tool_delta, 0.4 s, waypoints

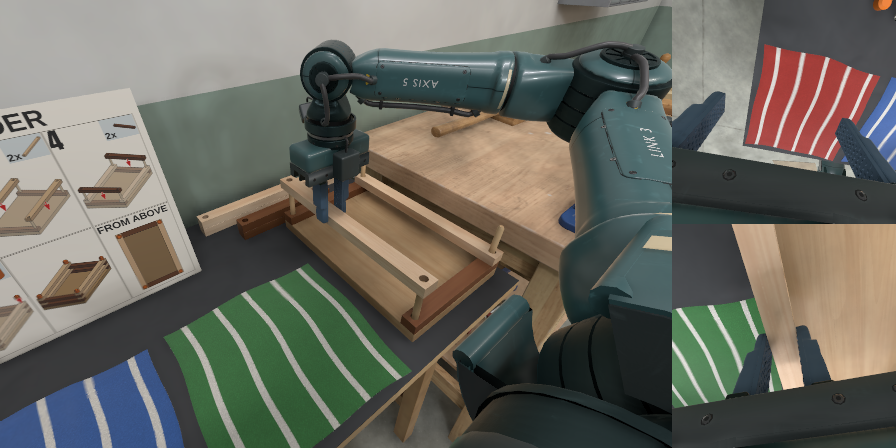R -8 309 434, 0 100 0, 78 0 63, 25. L -618 214 -62, 0 100 0, 78 0 63, 110. Base. Head -39 38. Camera 425, 0 61 79, 100 0 0

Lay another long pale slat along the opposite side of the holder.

R500500534500500500492 L500500500
